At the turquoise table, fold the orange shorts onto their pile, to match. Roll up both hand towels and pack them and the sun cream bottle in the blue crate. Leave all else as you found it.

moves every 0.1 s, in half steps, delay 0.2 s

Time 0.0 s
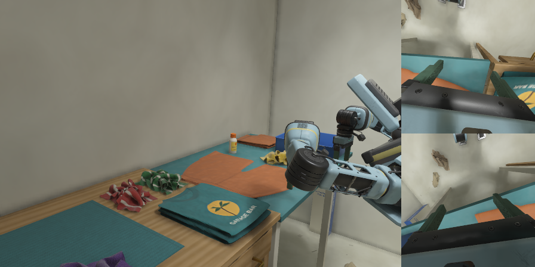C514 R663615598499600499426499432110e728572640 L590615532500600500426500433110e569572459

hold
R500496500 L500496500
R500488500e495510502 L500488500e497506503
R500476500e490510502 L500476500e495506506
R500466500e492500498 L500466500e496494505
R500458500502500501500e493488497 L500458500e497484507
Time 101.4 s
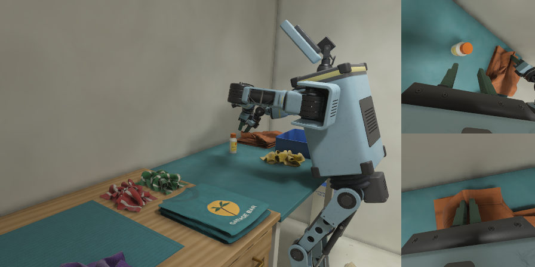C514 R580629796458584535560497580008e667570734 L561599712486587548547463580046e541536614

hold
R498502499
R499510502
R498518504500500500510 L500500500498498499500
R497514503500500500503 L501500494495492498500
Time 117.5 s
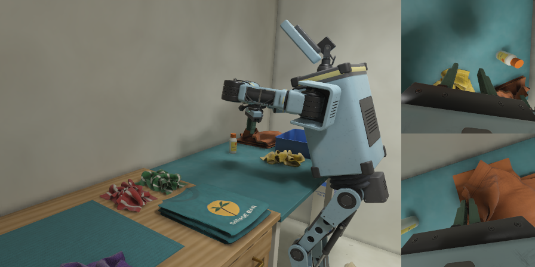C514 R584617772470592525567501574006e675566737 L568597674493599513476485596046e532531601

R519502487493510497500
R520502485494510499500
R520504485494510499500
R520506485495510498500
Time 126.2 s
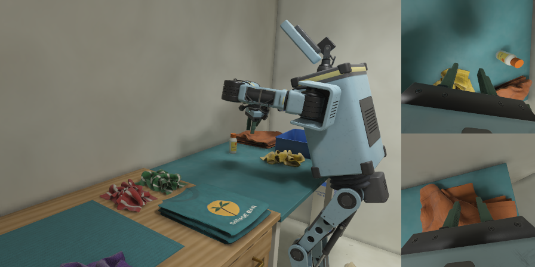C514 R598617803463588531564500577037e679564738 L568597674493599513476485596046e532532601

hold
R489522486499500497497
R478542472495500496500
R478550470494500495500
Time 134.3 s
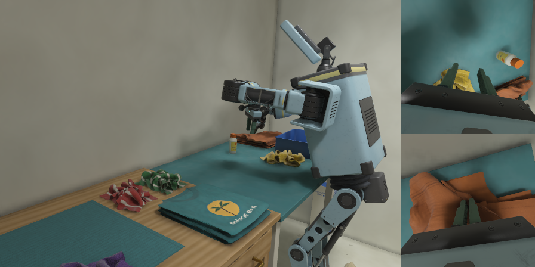C514 R594633797466590527564500577007e672570735 L568597674493599513476485596046e532532601

R501470494
R502472492
R500474491
R501476489
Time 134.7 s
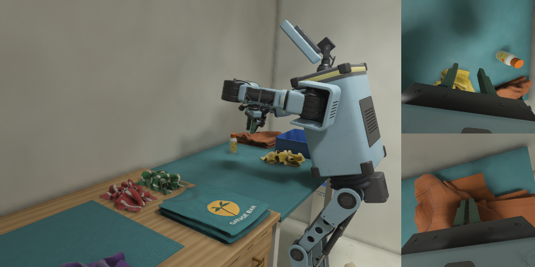C514 R594628796466590527564500577006e675568736 L568597674493599513476485596046e532532601

R503478488
R503482488
R501488487
R502492486
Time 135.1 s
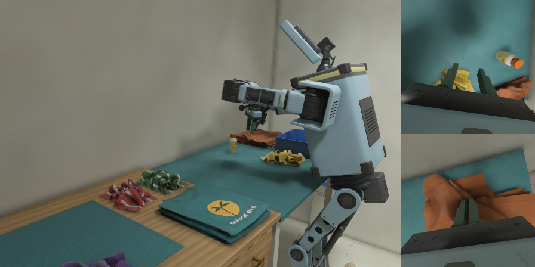C514 R594623794466590528564500577006e678567737 L568597674493599513476485596046e532532601

R503494484499498497500
R504496482499494493500
R502498481499492493500
R504500477498492495500
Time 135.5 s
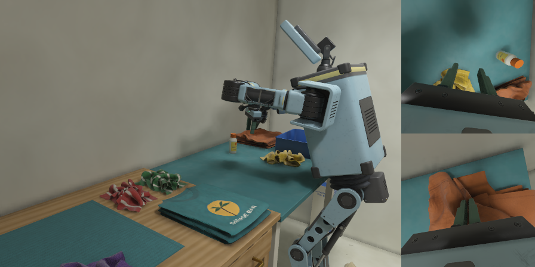C514 R595621791467590527563500578006e680566737 L568597674493599513476485596046e532532601

R506500477498492495500e510490502
R507500475499494493500
R505498474499494493500
R505502469499492493500
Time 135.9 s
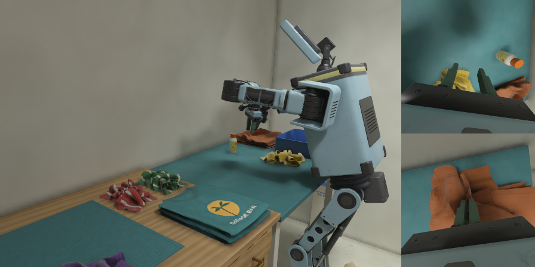C514 R596621787469592525559498581006e681565738 L568597674493599513476485596046e532532601

R507500470498492495500
R506500472498492495500
R504500482
R502500492
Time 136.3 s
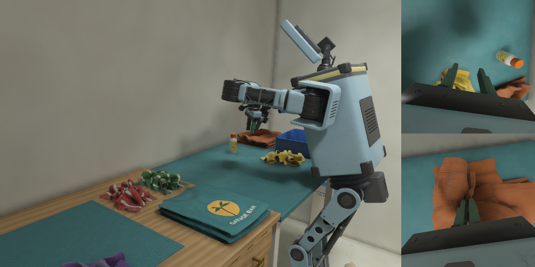C514 R597621781473593523554496584006e683564738 L568597674493599513476485596046e532531601

hold
hold
R499510493
R496520485
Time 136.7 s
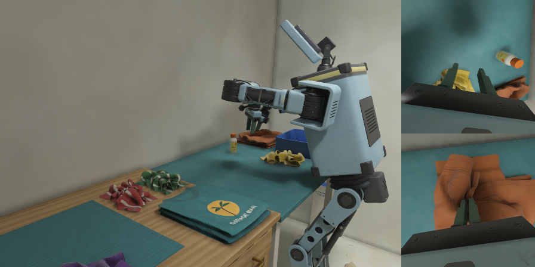C514 R598621778473594522552495585006e684564738 L568597674493599513476485596046e532531601

R497522483
R499514488500500500507
R500508496
hold
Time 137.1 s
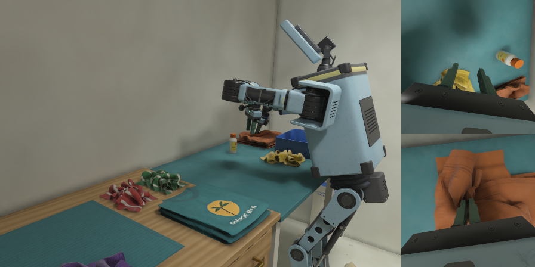C514 R597624776473594522552495585006e684566738 L568597674493599513476485596046e532531601

hold
R500500500500500500513
hold
hold
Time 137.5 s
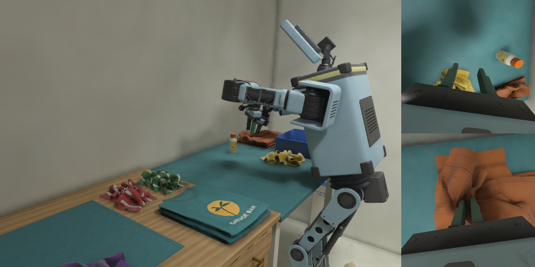C514 R597625776473594522552495585019e684566737 L568597674493599513476485596046e532531601

hold
R500496500
R500478504
R499458511500500500503
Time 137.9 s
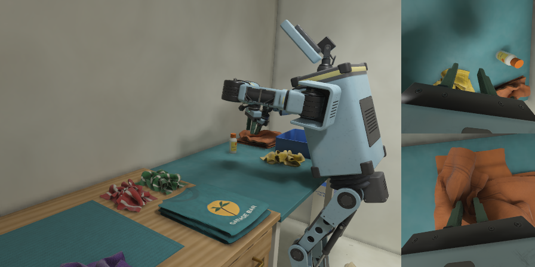C514 R597625776473594522552495585026e684566737 L568597674493599513476485596046e532531601

R501446518
R503450523
R505468528500498500500
R506492531501496498500
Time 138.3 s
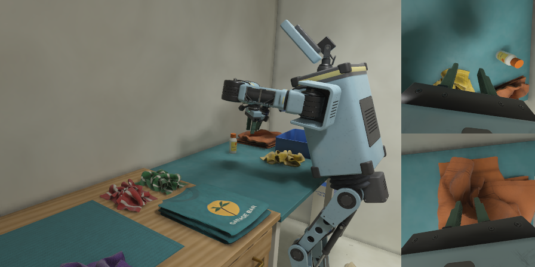C514 R597615779473594522552495585029e684562739 L568597674493599513476485596046e532531601

R508506536501496498500
R509510539501496498500
R510516544503496499500
R513522543502496501500
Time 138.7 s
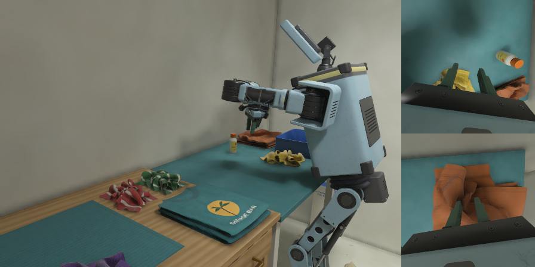C514 R599615787474594522550494587029e682561739 L568597674493599513476485596046e532531601

R509516528
hold
hold
R500500500
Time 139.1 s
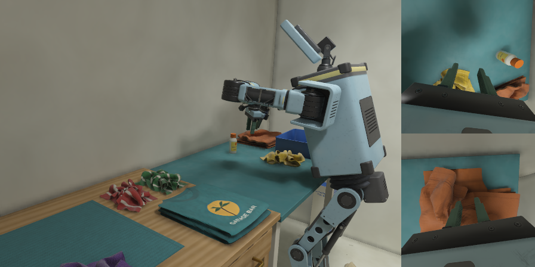C514 R600618793473594522548494587029e680562738 L568597674493599513476485596046e532531601

hold
R502504501
R504524502
R507544503
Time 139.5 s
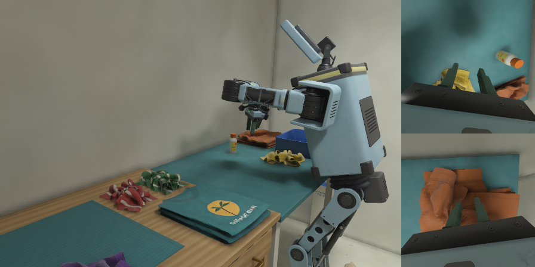C514 R600618793473594522548493587029e680562738 L568597674493599513476485596046e532531601

R508550502501500498500
R505542502
R502534501
R502528501
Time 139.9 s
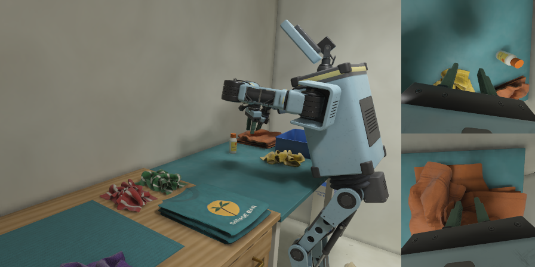C514 R602626793474594522548493587029e679565738 L568597674493599513476485596046e532531601

R500522500
R500520500500500500497
R500516500
R500510500
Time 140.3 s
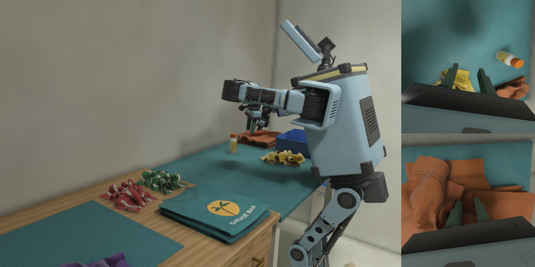C514 R602632793474594522548493587029e678567737 L568597674493599513476485596046e532531601

hold
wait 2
R500502500500500500503
hold
hold
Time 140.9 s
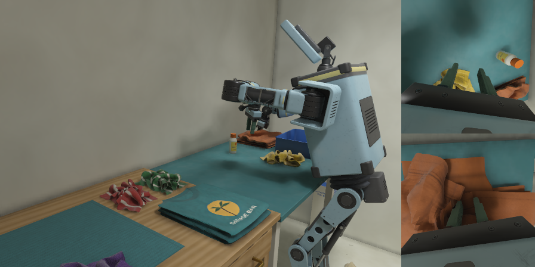C514 R602634793474594522548493587026e678568736 L568597674493599513476485596046e532531601

R500502500500500500497
hold
R499502502500500500494
hold
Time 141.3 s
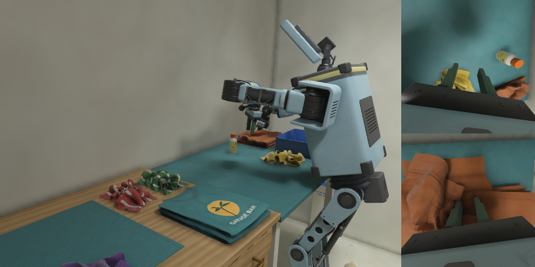C514 R602634793474594522548493587026e678568736 L568597674493599513476485596046e532531601

hold
hold
R500500500500500500492
hold
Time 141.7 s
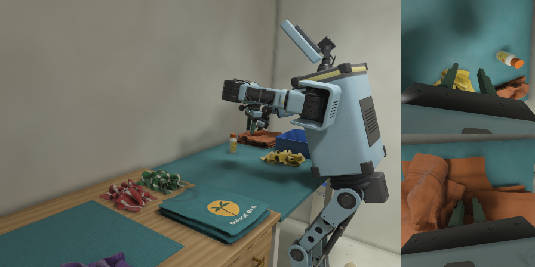C514 R602634793474594522548493587021e678568736 L568597674493599513476485596046e532531601

hold
hold
R500502500500500500494
R500502500500500500494
hold
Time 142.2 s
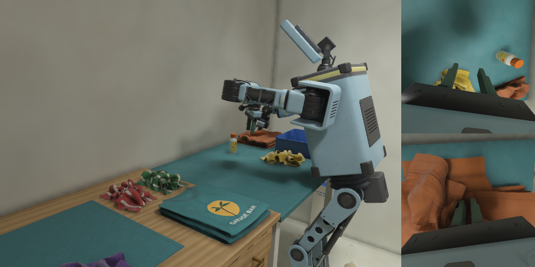C514 R602634793474594522548493587013e678568736 L568597674493599513476485596046e532531601

hold
hold
R502502501500500500495
hold
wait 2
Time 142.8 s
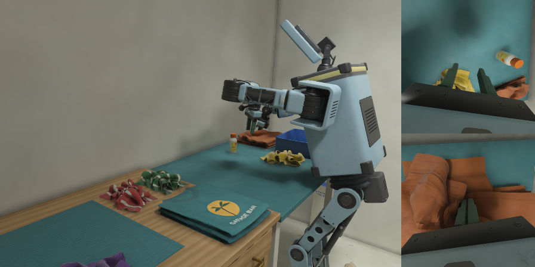C514 R602634793474594522548493587002e678568736 L568597674493599513476485596046e532531601

hold
R497498507
R494496513501502503500
R492494514501504503500
R492494514501504503500
R491492516503502503500
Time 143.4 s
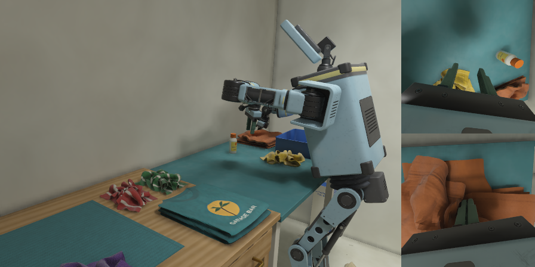C514 R601633795473594522549493587002e677568736 L568597674493599513476485596046e532531601

R492492514502502505500
R492492514500504504500
R492494514501504503500
R494496508
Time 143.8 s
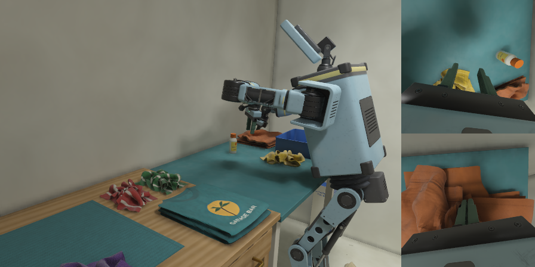C514 R600631798471593524551494586002e674567736 L568597674493599513476485596046e532531601

hold
hold
hold
hold
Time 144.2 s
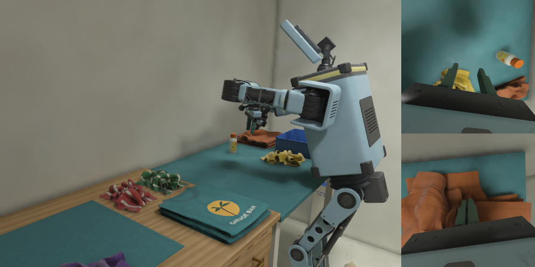C514 R599631799471592525552494585002e673567736 L568597674493599513476485596046e532531601

R498500508502502505500
R497498516504504511500
R497498521506506511500
R495496520506506511500
R493498519506506511500
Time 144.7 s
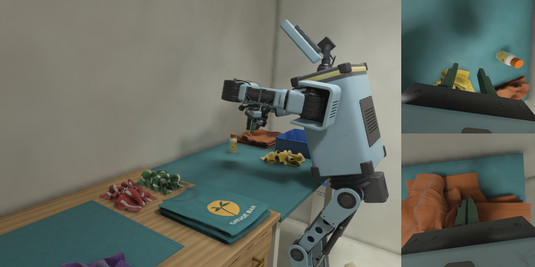C514 R598630801467590527554495584002e674568736 L568597674493599513476485596046e532531601

R495498520506506511500
R493500519506506511500
R495498520506506511500
R494500517506506511500
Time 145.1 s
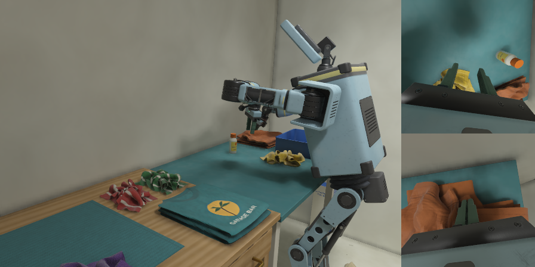C514 R597630805462587532558496581002e674568736 L568597674493599513476485596046e532531601

R496500518504506511500
R493502519504506511500
R493502519504506511500
R494504517502506510500
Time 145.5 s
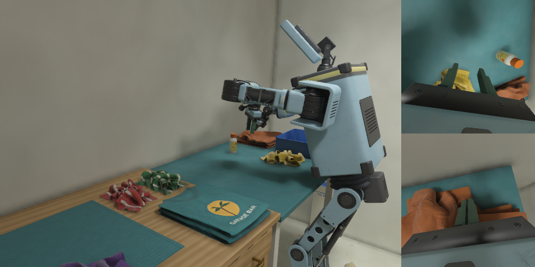C514 R596630809456582536562498579002e674569735 L568597674493599513476485596046e532531601

R494506517502504510500
R492506518504504511500
R494506517505506509500
R497504512502504505500
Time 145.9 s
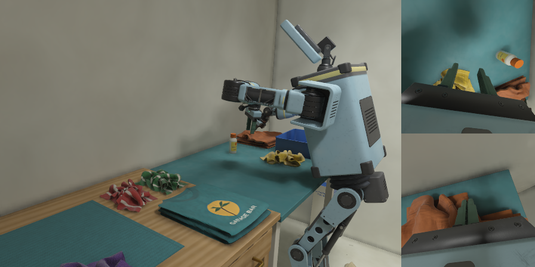C514 R595631813451578540565502576002e671571734 L568597674493599513476485596046e532531601

hold
hold
hold
hold
